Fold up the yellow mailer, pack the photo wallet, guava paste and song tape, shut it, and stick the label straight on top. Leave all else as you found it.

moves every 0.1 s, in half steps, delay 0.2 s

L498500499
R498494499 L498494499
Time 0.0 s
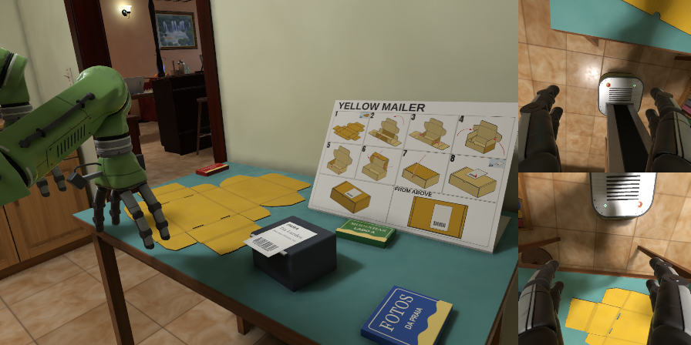C518 R433574409500600500418500557126t518426647i518574647m482574647r482426647e405529340 L368560449500600500583500444126t518574647i518426647m482426647r482574647e321523394

R498482499e500484500 L500482500e500484500
R499472497e500472500 L501472498e500474500
R499474497e500472500 L499474497e500474500
L498486499
hold
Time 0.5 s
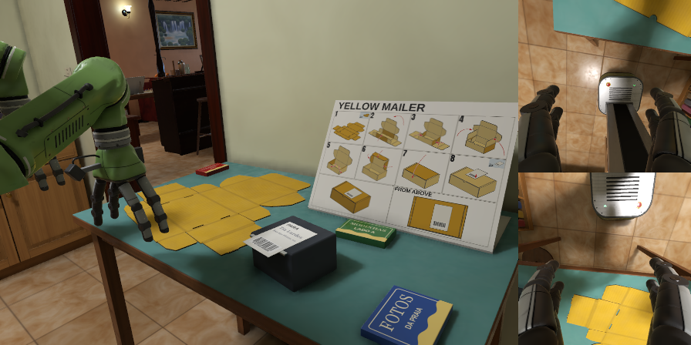C518 R433569409500600500418500557126t518426647i518574647m482574647r482426647e405525340 L368555449500600500583500444126t518574647i518426647m482426647r482574647e321519394

hold
R500498500
L499500497
hold
B506504495
B516512484
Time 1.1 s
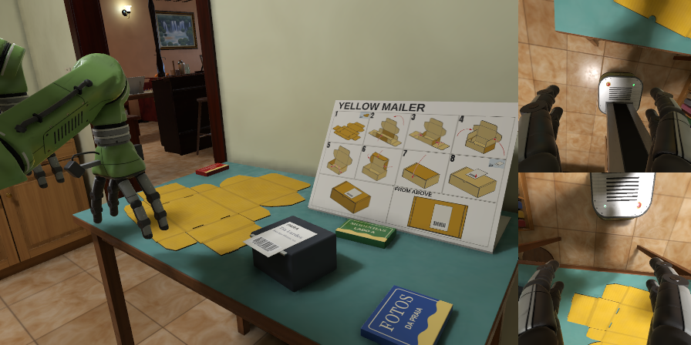C518 R433569409500600500418500557126t518426647i518574647m482574647r482426647e405524340 L368555449500600500583500444126t518574647i518426647m482426647r482574647e321518394

B527520473
B537527464
B545532457
B548534454
B547532455
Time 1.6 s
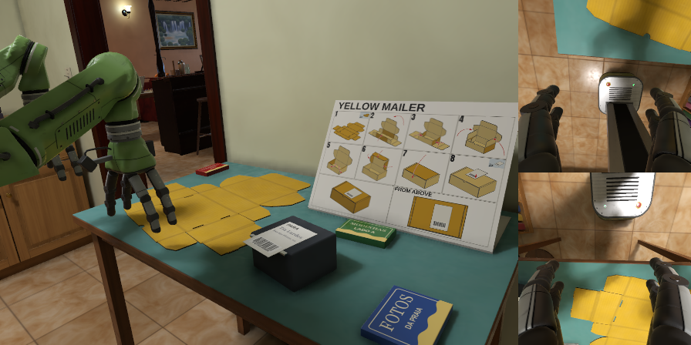C518 R438568419500600500424500565126t518426647i518574647m482574647r482426647e403524354 L378554466500600500576500435126t518574647i518426647m482426647r482574647e326518417

B543529459
B535524466
B524518476
B512509487
hold
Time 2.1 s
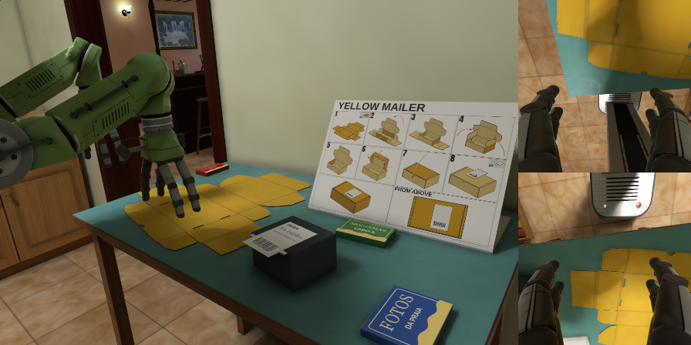C518 R448569433500600500434500575126t518426647i518574647m482574647r482426647e403524372 L395555488500600499566500425126t518574647i518426647m482426647r482574647e335518446

hold
hold
hold
hold
hold
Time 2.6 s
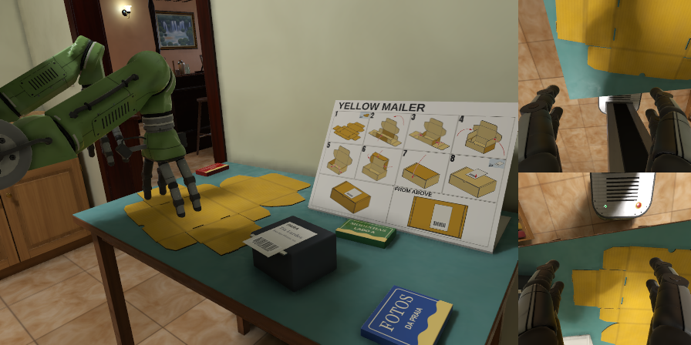C518 R448568432500600500434500576126t518426647i518574647m482574647r482426647e403524373 L395554487500600500566500425126t518574647i518426647m482426647r482574647e336518447

hold
hold
hold
hold
hold
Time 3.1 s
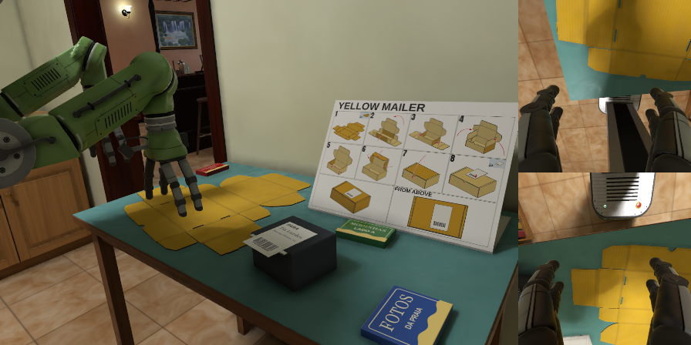C518 R448569433500600500434500576126t518426647i518574647m482574647r482426647e403524373 L395555488500600500566500425126t518574647i518426647m482426647r482574647e336518447

hold
hold
hold
hold
hold
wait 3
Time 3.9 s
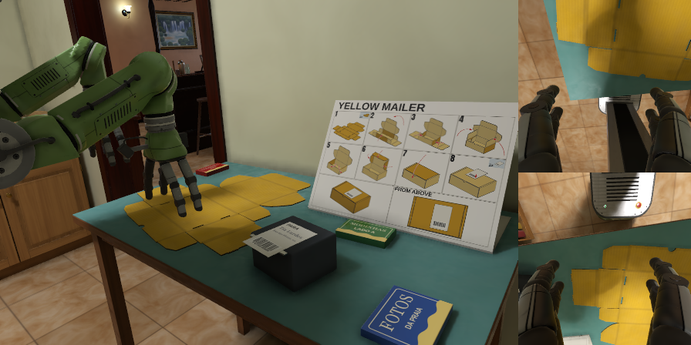C518 R448569433500600500434500576126t518426647i518574647m482574647r482426647e403524373 L395555488500600500566500425126t518574647i518426647m482426647r482574647e336518447

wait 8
L498500499500498500500t500499500i500501500m500501500r500499500
R500502500t500506500i500494500m500494500r500506500 L500502500500490500500t500494500i500506500m500506500r500494500
R500504500502500501500t500512500i500489500m500489500r500511500 L501506503500480500500t500489500i500512500m500512500r500488500
R500506500502502501500t500511500i500489500m500489500r500511500 L501512506497464501500t500489500i500511500m500511500r500489500
R499506502t500509499i500490499m500490499r500510499 L502516508497450501500t500491500i500511500m500511500r500489500
R501506503502500501500t500506500i500489500m500489500r500511500 L502518511497444501500t500494500i500511500m500511500r500489500
R501506503502500501500t500505500i500489500m500489500r500511500 L502520511497442501500t500495500i500511500m500511500r500489500
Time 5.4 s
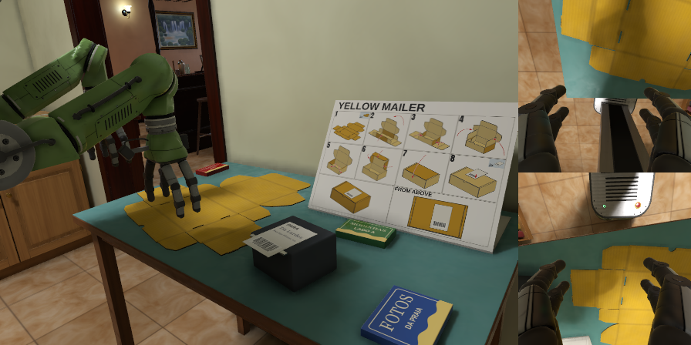C518 R448570433499600501435499576107t518438647i518562647m482562647r482438647e403525373 L395557489500600499580499440107t518562647i518439647m482439647r482561647e338521448

R500506500502502501500t500505500i500488500m500488500r500512500 L503520509498440499500t500495500i500511500m500511500r500489500
R500508500502502501500t500507500i500489497m500489497r500511497 L503520509498440499500t500493499i500511496m500511496r500489496
R501512503503502502500t500508500i500489492m500489492r500511492 L502518511497440501500t500492500i500511492m500511492r500489492e507512504
R501516503503502502500t500508500i500487486m500487486r500513486 L502518511497442501500t500491500i500512486m500512486r500488486e505504503
R501518503503504502500t500509496i500489487m500489487r500511487e500506500 L503520509497442501500t500491497i500511488m500511488r500489488e502506501
